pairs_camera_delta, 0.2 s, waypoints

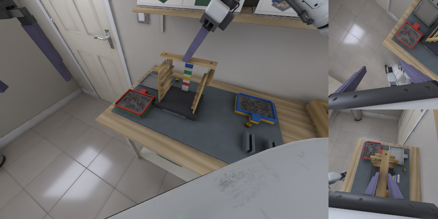R 90 -202 413, -38 45 81, 44 -68 59, 31. L -321 -72 270, 0 65 76, 94 -25 22, 128. Base. Camera 452, 0 -65 -76

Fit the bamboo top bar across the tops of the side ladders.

R: position x=+0 y=+3 z=+3 grip=-10 | L: position x=+0 y=+0 z=+0 | base forward=+0 left=+0 turn_left=+0.0
